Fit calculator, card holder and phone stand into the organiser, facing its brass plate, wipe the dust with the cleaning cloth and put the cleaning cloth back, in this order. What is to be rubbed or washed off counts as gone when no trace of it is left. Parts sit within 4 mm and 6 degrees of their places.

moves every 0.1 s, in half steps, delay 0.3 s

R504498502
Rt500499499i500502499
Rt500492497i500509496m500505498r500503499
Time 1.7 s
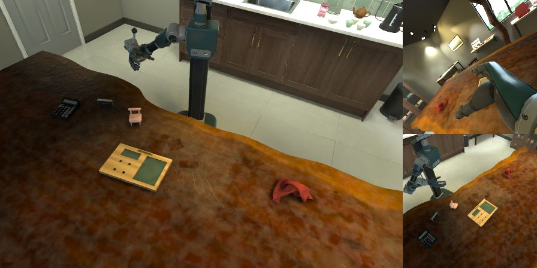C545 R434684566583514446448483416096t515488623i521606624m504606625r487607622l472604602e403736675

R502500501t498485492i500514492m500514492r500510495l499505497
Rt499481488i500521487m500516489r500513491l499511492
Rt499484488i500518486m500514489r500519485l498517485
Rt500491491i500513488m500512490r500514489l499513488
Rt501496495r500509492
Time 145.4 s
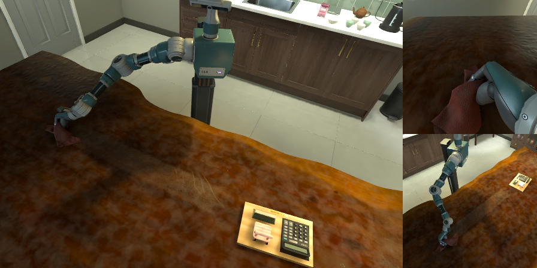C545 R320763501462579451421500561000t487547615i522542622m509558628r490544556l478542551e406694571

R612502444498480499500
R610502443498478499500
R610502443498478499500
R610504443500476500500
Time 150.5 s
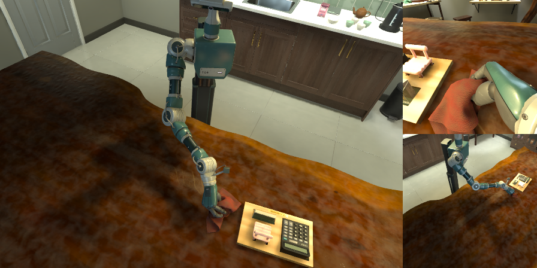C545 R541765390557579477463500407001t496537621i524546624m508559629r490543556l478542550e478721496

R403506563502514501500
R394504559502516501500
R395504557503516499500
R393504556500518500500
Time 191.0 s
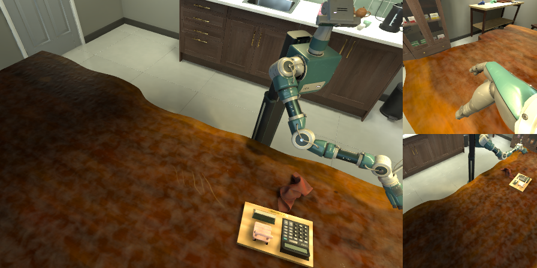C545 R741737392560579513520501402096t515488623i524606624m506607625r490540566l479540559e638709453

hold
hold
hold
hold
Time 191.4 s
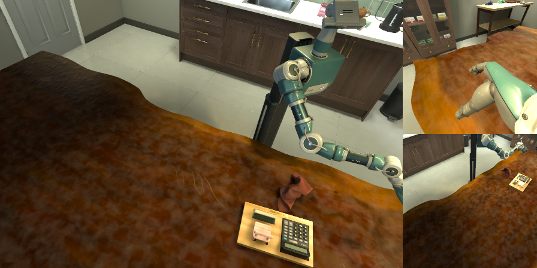C545 R747737393559579515523500403096t515488623i524606624m506607625r490540566l479540559e640709451

hold
hold
hold
hold
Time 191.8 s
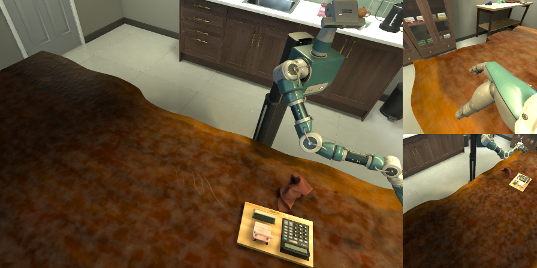C545 R747737393560579515523500403096t515488623i524606624m506607625r490540566l479540559e641709451

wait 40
R496500498499500502500
R477504477494504508500
R441512440489512519500e493498495
R392522401483520534500e490498493
R345530374481526549500e484498491
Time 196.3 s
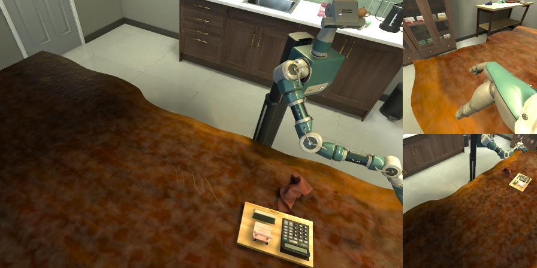C545 R747737392559579515523500403096t515488623i524606624m506607625r490540566l479540559e641709451

R302532364485530561500e478494486
R266534371490534568500e476494485
R248530393497536573500e474492484
R247526425506536572500e474492484
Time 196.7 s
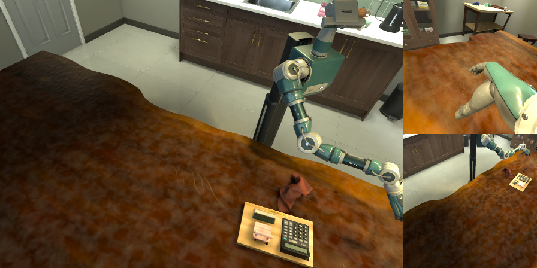C545 R721743370537593498510494401096t515488623i524606624m506607625r490540566l479540559e636708449

R270518457512534564500e478492486
R311510484515530552500e483492488
R364506498514522539500e491492492
R421502505509512524500e496494494
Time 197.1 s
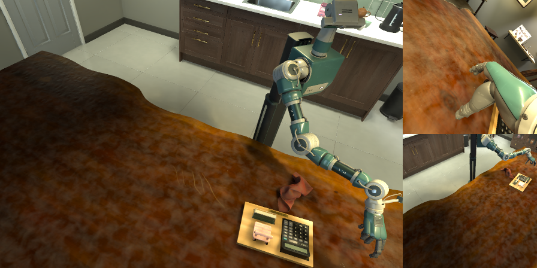C545 R670750351489599497490496401096t515488623i524606624m506607625r490540566l479540559e630708446

R468498504
hold
hold
hold
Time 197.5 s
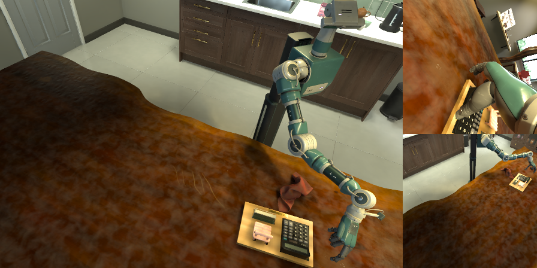C545 R645751350468594508478500402096t515488623i524606624m506607625r490540566l479540559e628707445

hold
hold
R502498505
hold
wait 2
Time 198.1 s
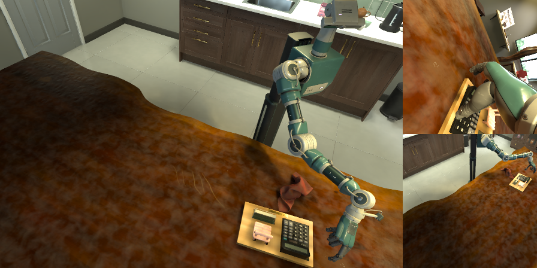C545 R644751350467594508478500402096t515488623i524606624m506607625r490540566l479540559e628707445

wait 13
R499518506
R500538511
R499554513500498500500
R499554513
R492548514
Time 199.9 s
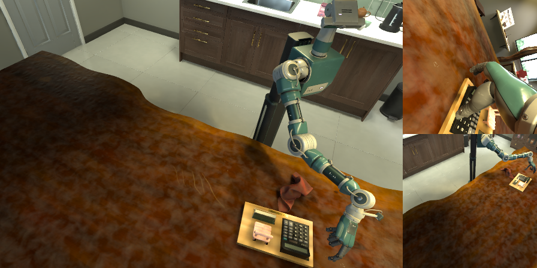C545 R644754351467594508478500402096t515488623i524606624m506607625r490540566l479540559e628709446

R485536515499498502500
R477518512
R473510512
R464502513
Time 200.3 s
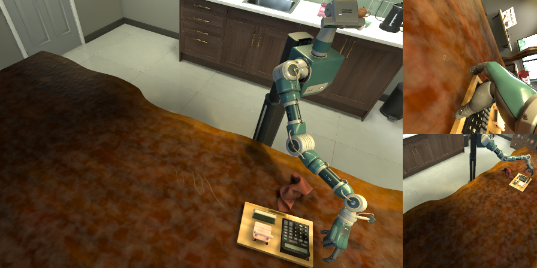C545 R643764353467594507479500402096t515488623i524606624m506607625r490540566l479540559e627712449

R453502517
R439500519
R422504525502500501500t493500500
R403504528t491501500
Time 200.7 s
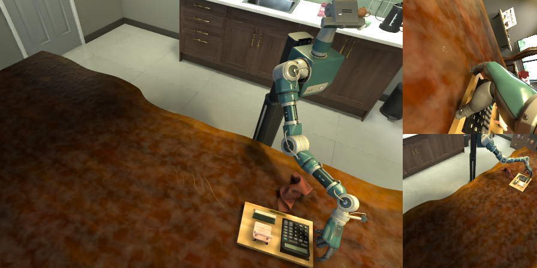C545 R637766355466594506479499402096t519488623i524606624m506607625r490540566l479540559e621717452

R395506531t490501500
R392506532t490500499m499498501
R396506534504500500500t491500499m498498501
R395506537t491500499m498497501
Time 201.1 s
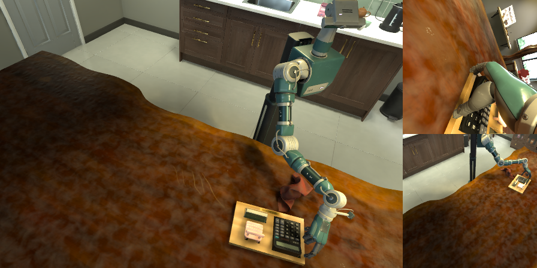C545 R625766358467594506479499402096t520488623i524606624m507608625r490540566l479540559e613721456

R397508542m498496501
R398510550
R401512553t496502500m499497501
R399512557t499502500
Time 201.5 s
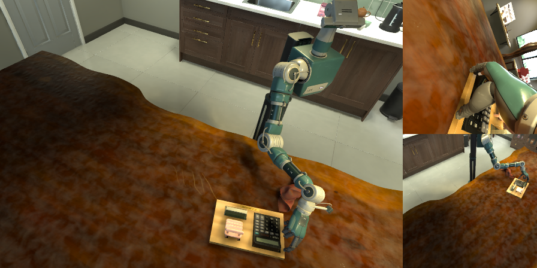C545 R604765364467594505480498402096t513488623i524606624m508609624r490540566l479540559e598726463

R405512559t500502501
R407512560t499503501m501499500
R404512561t498503501
R405512559503500499500t501502501m501498501
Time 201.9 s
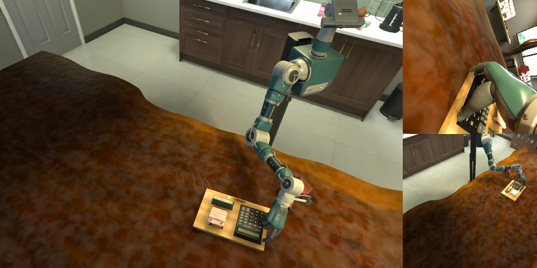C545 R583765375467594507479499402096t512486622i524606624m505605625r490540566l479540559e581729476

R401514562
R399516563506504501500t503501500i497495502m497492502
R396518564t502501500i496494502m496491502
R395520566t502501500i496493502m496490502
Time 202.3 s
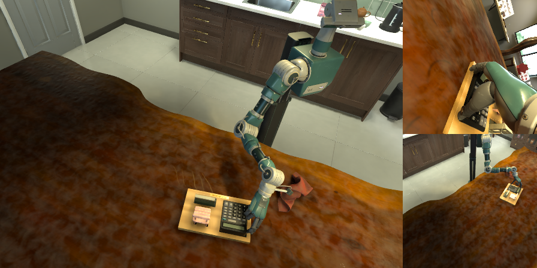C545 R566764384466594504481497402096t511488623i526610622m509611624r490540566l479540559e568727488

R397520567i496492502m496490502
R399522567t502501501i498493502m496491502
R400524566t502502501i499494502m496492502
R397526567506506501500i500492503
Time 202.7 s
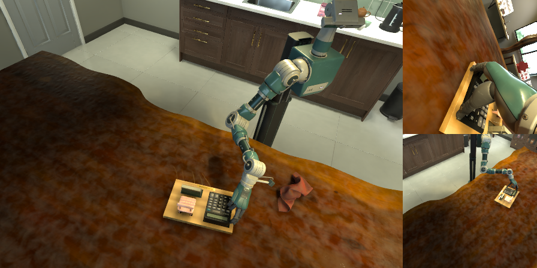C545 R547763395466594504481497402096t514487622i523608623m508608625r490540566l479540559e558724500

R396526568t498504501i501492502
R395528570504502500500t495505502i501491503m497494501
R392530573t493506502i501490503
R392530573t492506502i502489503
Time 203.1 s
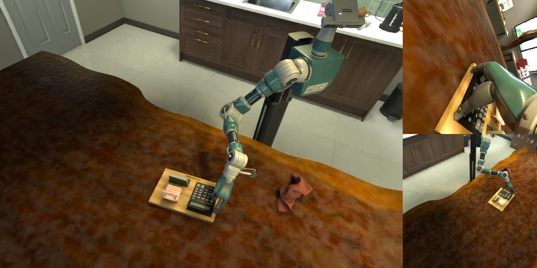C545 R530763405466594505480498402096t521485622i521605624m507605626r490540566l479540559e552719510

R392532573t491507501i502488503m496495501
R392532573506504501500t490508501m495495501
R391532575i502487503
R390532577t491505501
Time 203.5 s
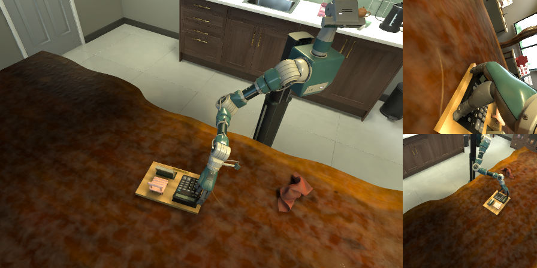C545 R514762414467594504481497402096t520485622i522605625m507605626r490540566l479540559e547714516

R390532577t492502500
R396532575t493499499m493493501
R404532572t495498498
R421532562i502486503m493492501
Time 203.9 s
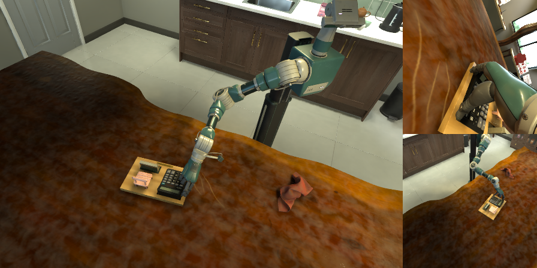C545 R494762425466594502482496402096t514487622i523606624m508608625r490540566l479540559e542706524

R438530552t498499499m492492501
R462530538t499499500i502485504
R476530531t500499500m492491501
Rt501499500i503485504m491490502
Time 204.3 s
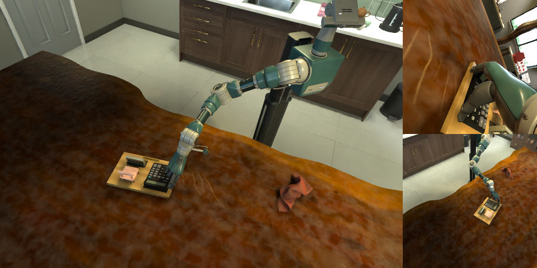C545 R479762434466594501482494402096t510485620i523606624m508608625r490540566l479540559e539702525

hold
Rt501499500
R490522524m490489502
R495506522t501500500
R508492512513510499500m490488501
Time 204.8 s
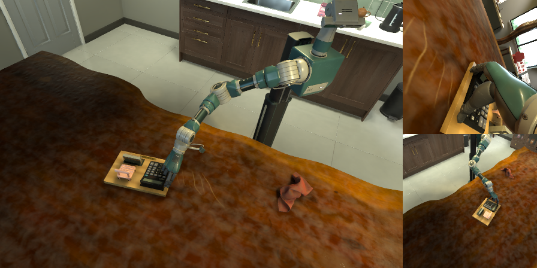C545 R477762435465594501483495402096t511484620i523606624m508608625r490540566l479540559e539701525

R524482500514512497500t503503502m491488501
R537472481512512498500t503503503i499503500m494494500
R542476474509510500500t502503503i498511498m501502500
R531486479506506501500i498512497m505508499
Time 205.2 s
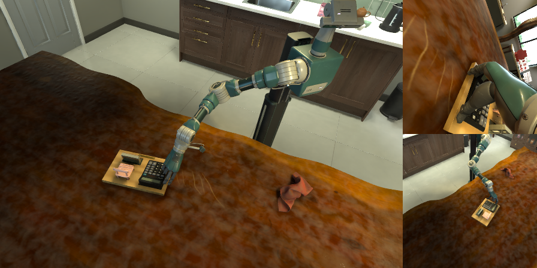C545 R478761436467594507480500402095t513485620i526592628m499598626r490540566l479540559e538700527

R516494489504504500500m506509499
Rm506506499
hold
hold
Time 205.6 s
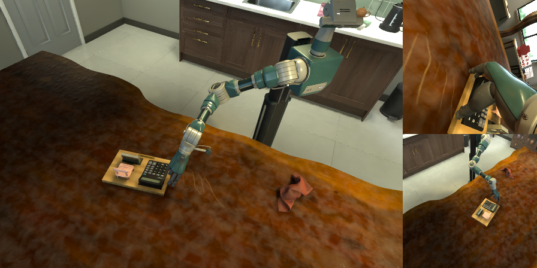C545 R484757432467594513475505403096t515488623i524605625m502604626r490540566l479540559e538700524

R504500502
hold
hold
hold
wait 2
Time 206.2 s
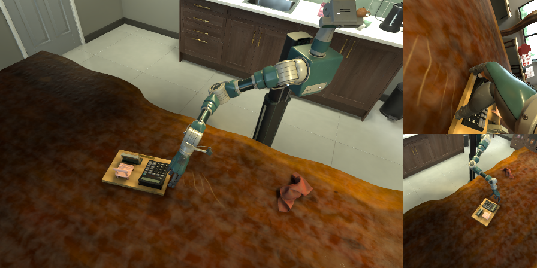C545 R484758432468594513475505403096t515488623i524606624m506606625r490540566l479540559e538700524

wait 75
R503516499496500498500
R503532499493500497500
R499538502491500496500
R494530504493500497500
R486520507494500498500
R478508510
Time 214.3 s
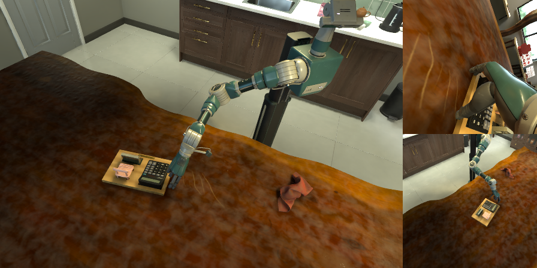C545 R484762432469594511475503403096t515488623i524606624m506606625r490540566l479540559e539702524

R471500511
R466500514
R463500515
R468500514m496499501
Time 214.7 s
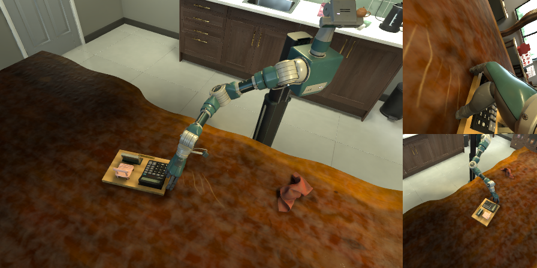C545 R480765433470595507476500403096t515488623i524606624m509606625r490540566l479540559e539703523

R480500511m496498501
Rm495497501
Rm495496501
R498500504m495495501
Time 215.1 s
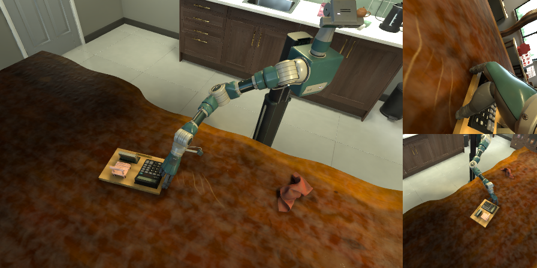C545 R474765435470595507476499403096t515488623i524606624m509609625r490540566l479540559e538701522

Rm495495501
Rm495495501
Rm495495501
hold
Rm496494501
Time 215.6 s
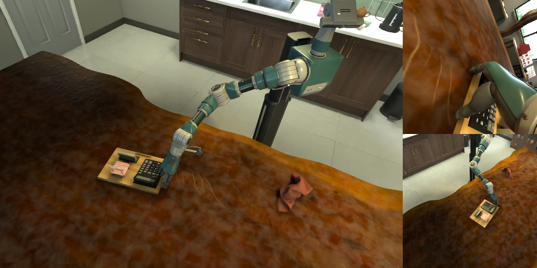C545 R474765435470595507476499403096t515488623i524606624m507608625r490540566l479540559e538701522

hold
hold
hold
hold
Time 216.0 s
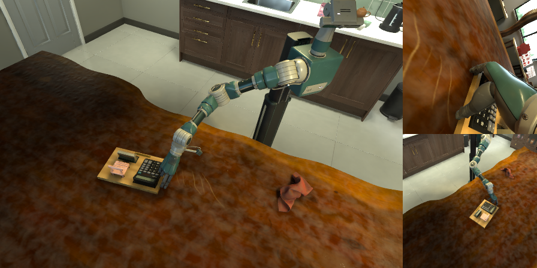C545 R474765435470595507476499403096t515488623i524606624m506605625r490540566l479540559e538701522

hold
hold
hold
Rm498494501
hold
hold
hold
hold
hold
hold
hold
hold
Rm498495500
hold
hold
hold
hold
Rm498496501
hold
hold
Rm498497501
hold
hold
hold
hold
hold
hold
Rm498498500
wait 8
R510484502m498498500
R520466498
R533448495m499500500
R542438494m501502500
R554432506m502502500
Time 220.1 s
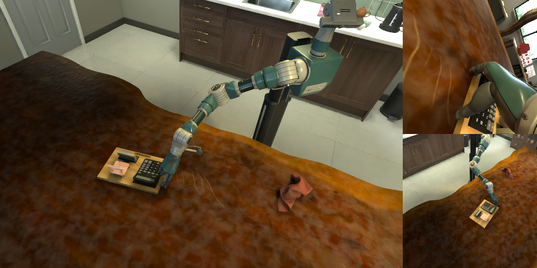C545 R475762435470595507475500403096t515488623i524606624m505604625r490540566l479540559e538700523

R565432517e513508540
R570436530e524520545
R572438535e535536541
R567444538e532526538
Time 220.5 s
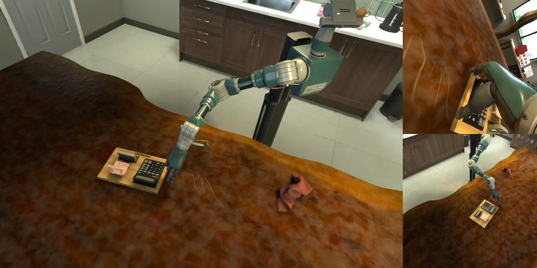C545 R485749436470595507475500403096t515488623i524606624m506606625r490540566l479540559e539699531

R560452533e521514531
R544464525e511502524
R532476516e511510509
R518486508e509512500
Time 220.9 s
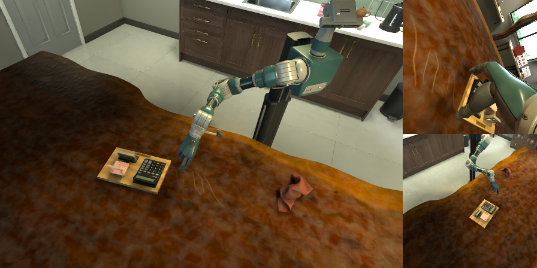C545 R498738443469595507475499403096t515488623i524606624m506606625r490540566l479540559e545704540

hold
hold
hold
hold
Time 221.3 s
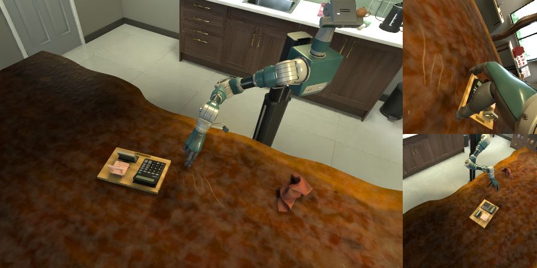C545 R502735446470595508475500403096t515488623i524606624m506606625r490540566l479540559e547706542

hold
R503500497
hold
hold
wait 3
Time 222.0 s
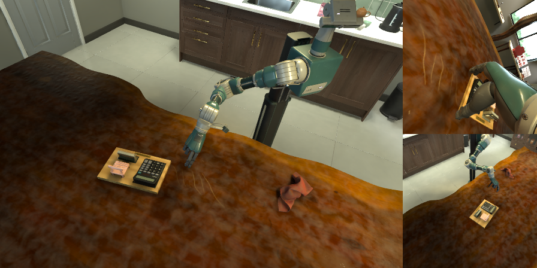C545 R502735445470595508475500403096t515488623i524606624m506606625r490540566l479540559e547706541

hold
hold
hold
hold
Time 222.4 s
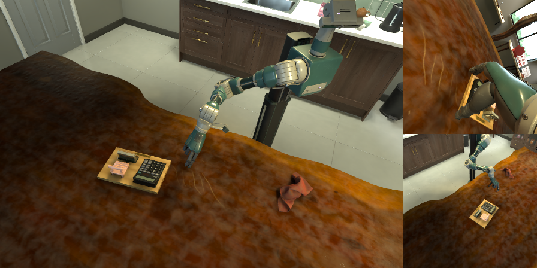C545 R502735445470595508475500403096t515488623i524606624m506606625r490540566l479540559e547706541

hold
hold
hold
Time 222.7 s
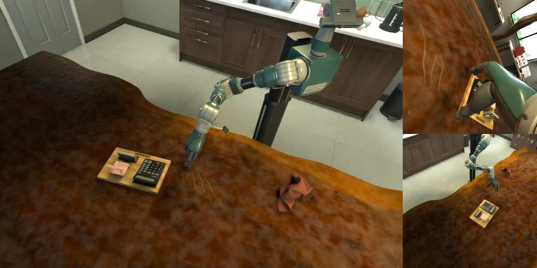C545 R502735445470595508475500403096t515488623i524606624m506606625r490540566l479540559e547706541

hold
hold
hold
hold
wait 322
done
